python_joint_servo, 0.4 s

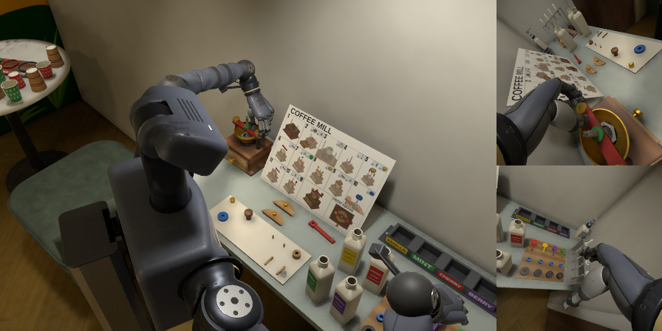R joints 73 84 -55 131 -106 79 -133, 441 -329 1140, 0 0 -100, 100 0 0, 96, tips 15 -12 123, 21 106 124, 4 106 125, -13 107 122, -28 104 102. L joints 72 71 -82 55 128 -85 -102, 479 528 966, 0 -1 -100, -17 99 -1, 28, tips 16 -25 124, 24 -68 126, 6 -68 125, -10 -40 62, -22 -40 55. Torso joints 757. Base. Camera -23 -544 1939, 28 66 -70, 91 -41 -1
right.servo_j([1.275, 1.474, -0.967, 2.289, -1.854, 1.374, -2.325])
right.gripper.move(0.096)
right.move_thumb(0.015, -0.012, 0.123)
right.move_index(0.021, 0.106, 0.124)
right.move_middle(0.004, 0.106, 0.125)
right.move_ring(-0.013, 0.107, 0.122)
right.move_little(-0.028, 0.104, 0.102)
left.servo_j([1.250, 1.239, -1.433, 0.964, 2.229, -1.489, -1.776])
left.gripper.move(0.028)
left.move_thumb(0.016, -0.025, 0.124)
left.move_index(0.024, -0.068, 0.126)
left.move_middle(0.006, -0.068, 0.125)
left.move_ring(-0.010, -0.040, 0.062)
left.move_little(-0.022, -0.040, 0.055)
torso.move(0.757)
base.move(0.000, 0.000, 0.000)

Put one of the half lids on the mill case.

right.servo_j([1.275, 1.475, -0.967, 2.289, -1.853, 1.373, -2.325])
left.servo_j([1.276, 1.251, -1.419, 0.981, 2.214, -1.513, -1.748])
left.gripper.move(0.027)
left.move_thumb(0.016, -0.025, 0.125)
left.move_middle(0.005, -0.068, 0.126)
left.move_ring(-0.010, -0.040, 0.065)
left.move_little(-0.021, -0.039, 0.059)
